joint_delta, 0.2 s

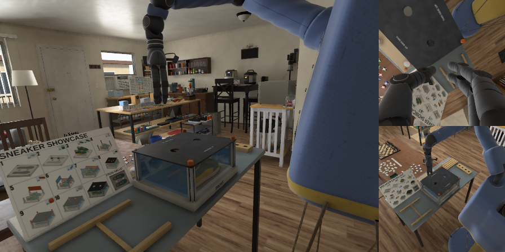R joints 126 14 -108 107 -68 33 39, 646 91 408, -6 5 -100, -82 56 7, 25, tips 0 -25 176, 15 23 178, -15 23 178. Torso joints 735. Base. Camera 54 610 476, 64 -74 -23, -76 -65 -4

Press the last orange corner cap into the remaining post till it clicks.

R505479460428503512424499t500500500i500501500m500500500 B500500500
